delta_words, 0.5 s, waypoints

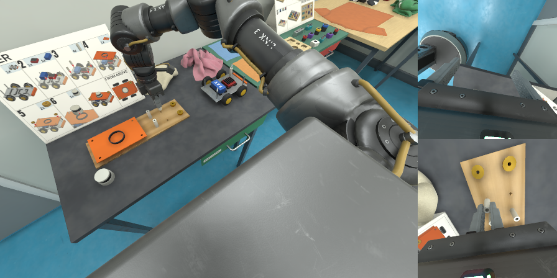R -212 481 480, 0 100 0, 60 0 -80, 13. L -558 363 21, 0 100 0, -65 0 76, 110. Base. Head -36 58. Camera 1325, 0 84 54, 100 0 0

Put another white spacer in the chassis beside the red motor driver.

R right 78 up 74 away 30 tipaway 0 close 13 L right 0
